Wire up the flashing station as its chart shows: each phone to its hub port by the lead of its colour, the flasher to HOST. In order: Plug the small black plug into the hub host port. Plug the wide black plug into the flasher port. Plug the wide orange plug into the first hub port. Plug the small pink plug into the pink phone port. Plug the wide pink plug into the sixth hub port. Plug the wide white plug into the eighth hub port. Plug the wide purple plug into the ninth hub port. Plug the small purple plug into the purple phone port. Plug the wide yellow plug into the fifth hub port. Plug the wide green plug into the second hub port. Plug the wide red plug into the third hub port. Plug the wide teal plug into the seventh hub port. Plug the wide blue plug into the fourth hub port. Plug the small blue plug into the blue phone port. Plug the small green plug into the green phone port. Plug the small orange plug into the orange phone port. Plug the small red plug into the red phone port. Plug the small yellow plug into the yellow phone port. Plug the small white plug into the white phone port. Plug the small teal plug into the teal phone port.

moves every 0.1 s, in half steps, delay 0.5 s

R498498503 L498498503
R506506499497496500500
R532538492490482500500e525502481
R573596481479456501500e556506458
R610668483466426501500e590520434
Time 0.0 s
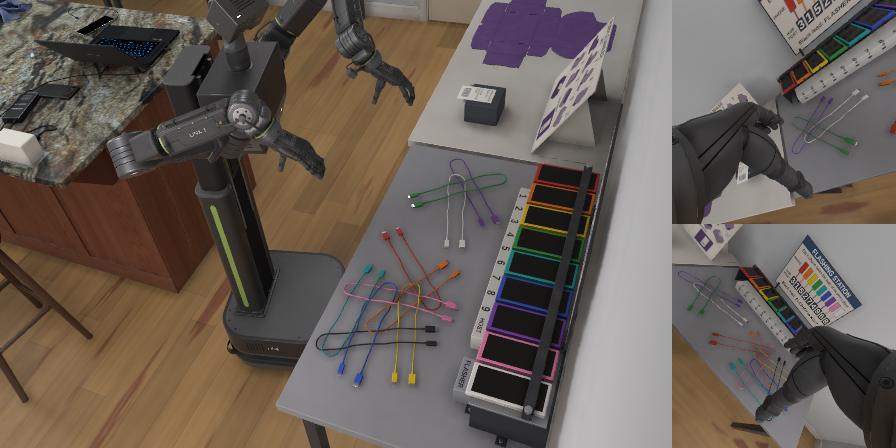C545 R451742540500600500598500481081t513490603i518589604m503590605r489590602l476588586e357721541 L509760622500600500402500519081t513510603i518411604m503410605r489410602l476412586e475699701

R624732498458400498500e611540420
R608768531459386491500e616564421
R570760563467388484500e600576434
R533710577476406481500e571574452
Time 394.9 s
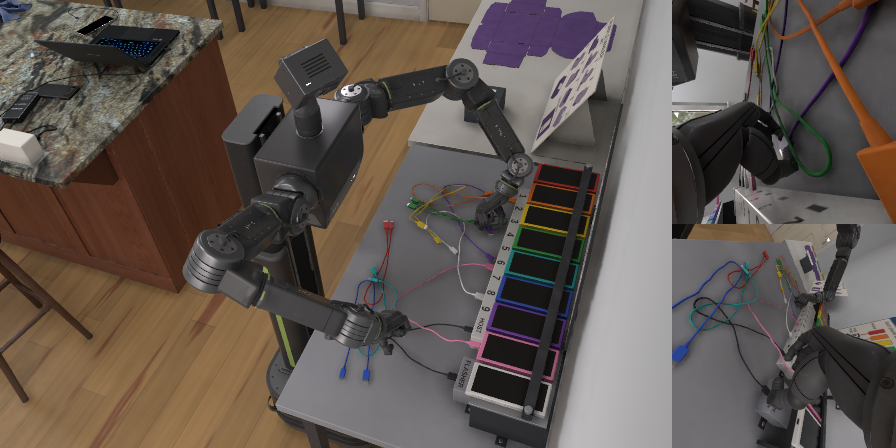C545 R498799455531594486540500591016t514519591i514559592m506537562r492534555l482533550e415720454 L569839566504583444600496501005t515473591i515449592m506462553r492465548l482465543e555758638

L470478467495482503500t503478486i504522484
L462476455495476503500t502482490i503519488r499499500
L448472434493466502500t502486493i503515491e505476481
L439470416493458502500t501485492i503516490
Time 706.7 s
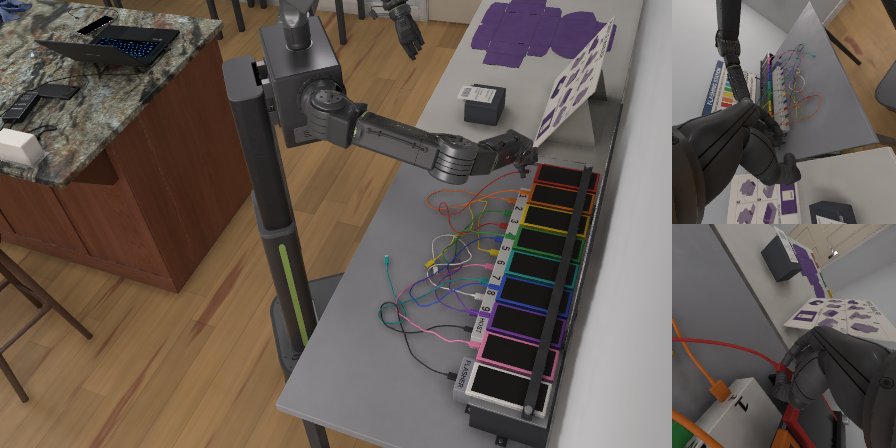C545 R598815599524597494525500597003t513528590i515549592m506538552r492537547l482535542e537738531 L529761678535594501496500600015t514480591i514441592m506463562r492466556l483467550e455721744

R513498490498502509500
R509498492
R505498494
R504498495
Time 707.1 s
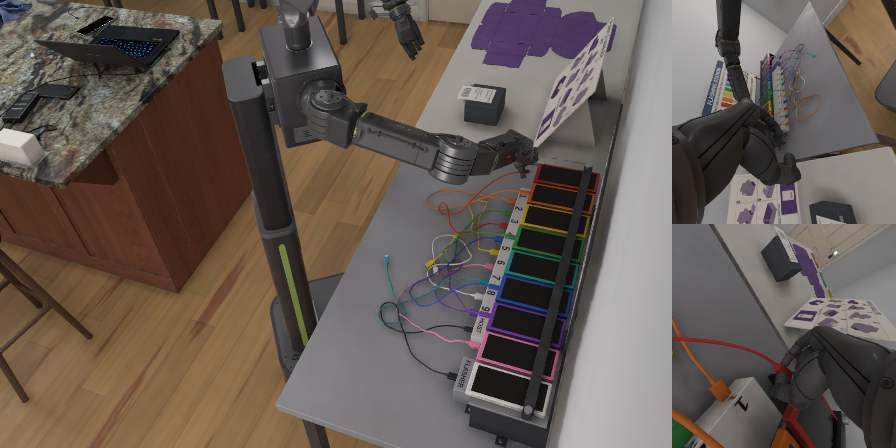C545 R598815598523597494525500597003t513528590i515548592m506538552r492537547l482535543e537738532 L528761678535594501496500600015t514480591i514441592m506463562r492466556l483467550e455721744

R502500494
R499502494502502501500
R501502493502504504500
R501502493501508508500t503514493i503485490
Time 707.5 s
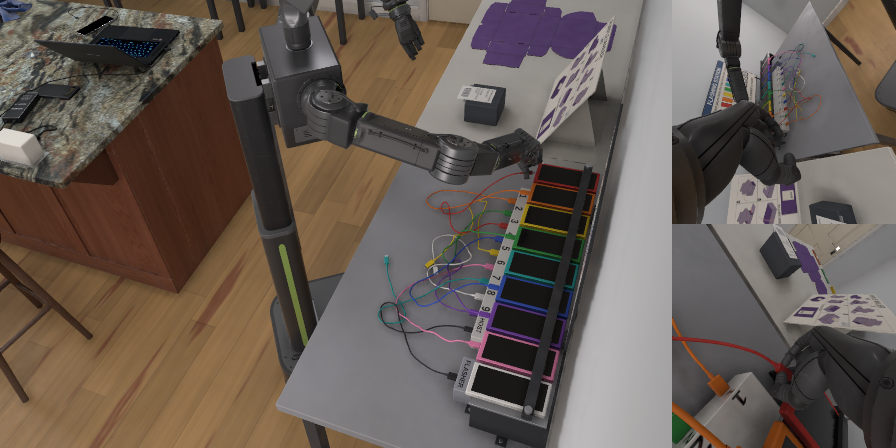C545 R600815597519598493526502597003t513528590i515548592m506538552r492537547l482535543e537739533 L529761678535594501496500600015t514480591i514441592m506463562r492466556l483467550e455721744

R501500493499510514500t504517491i504483487
R504496495490514523500t504519489i504481485e518486535
R506492499485516526500t504521487i504480483
R508490499486510522500t505524485i505478481
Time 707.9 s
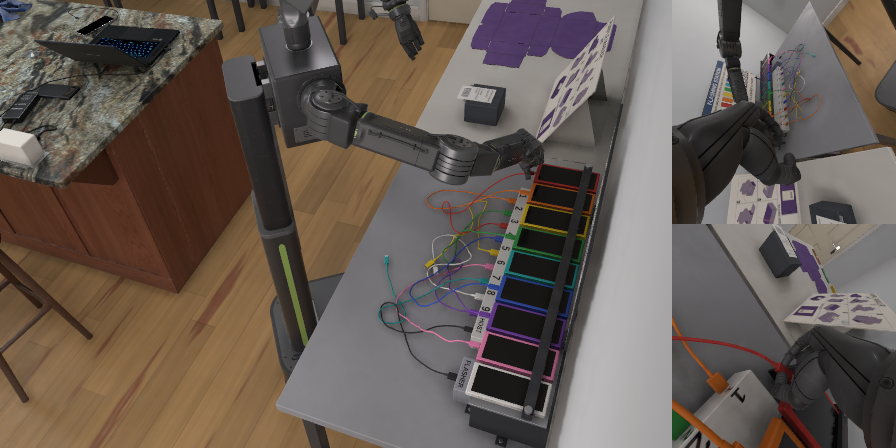C545 R600815597518598493526502596003t513528590i515549592m506538552r492537547l482535543e537740533 L528761678535594501496500600015t514480591i514441592m506463562r492466556l483467550e455721744

R507490498494500511500t505525484i505477480
R508496496510494500500
R509502492525496491500t504525483
R509504489530504488500
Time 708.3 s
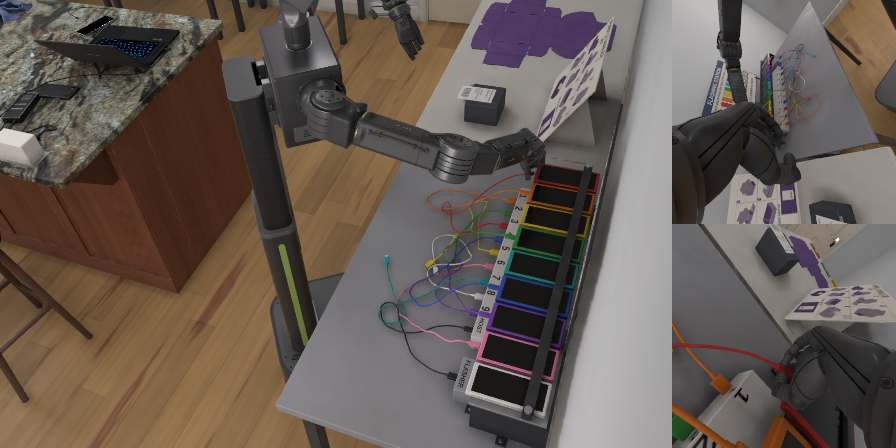C545 R600815596509599490531507595003t514528590i516549592m506538552r492537547l482535543e539738537 L528761678535594501496500600015t514480591i514441592m506463562r492466556l483467550e455721744

R509502489523512490500
R509498492504510498500
R509494492486502504500
R510496490488500506500
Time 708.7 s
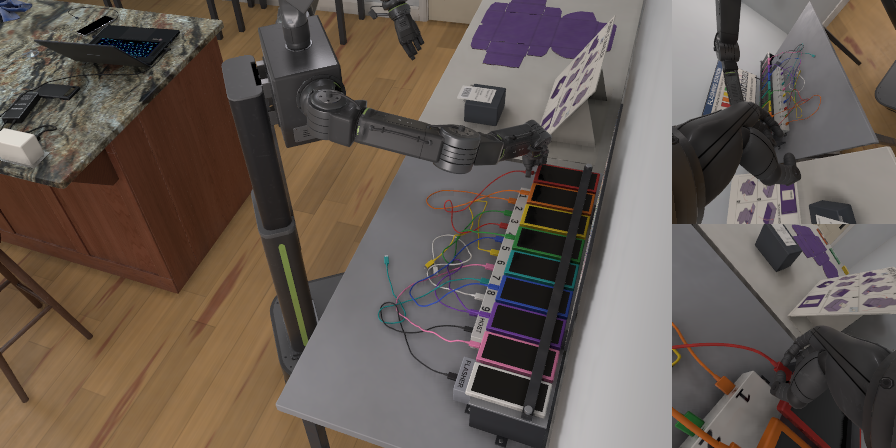C545 R601814597503599488531510594003t516528591i516548591m506538552r492537547l482535543e539740538 L528761679535594501496500600015t514480591i514441592m506463562r492466556l483467550e455721744

R510498490497502500500
hold
R506500489504502498500
Rt499522484
